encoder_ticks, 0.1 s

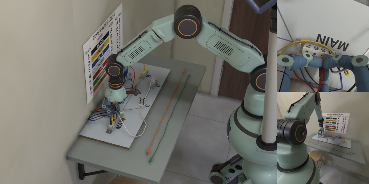R joints -15 44 82 -3 46 -62, 545 150 55, 0 0 -100, 19 98 -1, 3, tips 0 -9 132, 6 4 130, -9 7 133. Torso joints 274. Base. Camera -15 1445 1254, 26 -75 -61, -94 -35 2
1879,2552,2985,2013,2573,1342,3,0,-9,132,6,4,130,-9,7,133,274,0,0,2048

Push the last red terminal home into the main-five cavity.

1880,2560,2982,2015,2570,1341,0,0,-4,129,2,1,127,-2,1,127,274,0,0,2048
